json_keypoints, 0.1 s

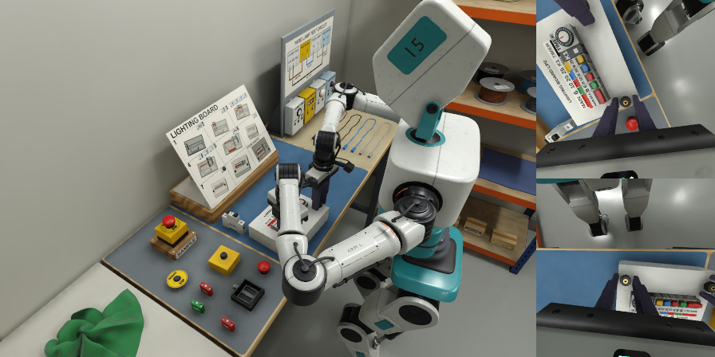R 332 41 77, 0 0 -100, 27 96 0, 33. L 374 232 78, 0 0 -100, -89 46 0, 33. Base. Camera 111 895 926, 33 -69 -65, -91 -42 -2
{"right": {"points": [331.4, 41.3, 196.9, 324.6, 15.7, 77.0, 339.1, 66.4, 76.9]}, "left": {"points": [374.0, 231.8, 198.0, 350.4, 244.2, 78.0, 397.5, 220.1, 77.9]}, "base": [0.0, 0.0, 0.000]}

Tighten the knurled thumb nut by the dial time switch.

{"right": {"points": [331.5, 40.9, 196.9, 337.2, 15.0, 77.0, 327.0, 66.8, 76.9]}, "left": {"points": [374.1, 232.0, 198.0, 347.4, 232.3, 78.0, 400.3, 232.2, 77.9]}}
